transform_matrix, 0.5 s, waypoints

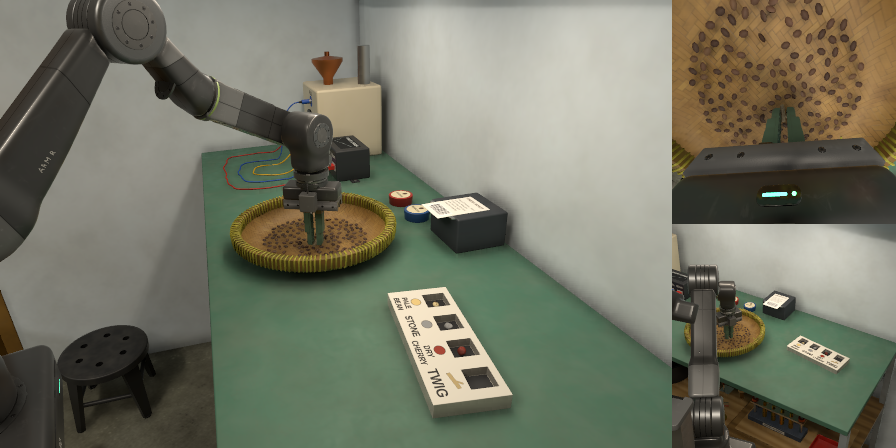R 673 172 19, 0 0 -100, 76 -65 0, 9. Camera 295 -656 467, 42 81 -42, 88 -48 -5
matrix: 0.652 0.759 -0.005 0.673 0.759 -0.652 0.001 0.172 -0.003 -0.004 -1.000 0.019; gripper: 0.009

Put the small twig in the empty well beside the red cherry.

matrix: 0.652 0.759 -0.006 0.673 0.759 -0.652 0.000 0.172 -0.004 -0.004 -1.000 0.019; gripper: 0.004
